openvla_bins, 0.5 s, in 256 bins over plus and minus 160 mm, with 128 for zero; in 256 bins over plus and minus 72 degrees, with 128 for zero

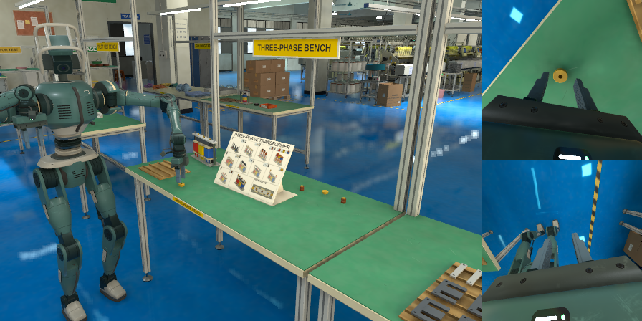R -837 -66 1476, 0 95 30, -64 23 -73, 39. L -312 92 1895, 1 95 31, 25 -30 92, 49. Base. Camera 1506, 0 -95 -30

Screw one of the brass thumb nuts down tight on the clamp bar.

128 128 128 128 128 128 91 129 148 133 128 127 128 114 128 128 128
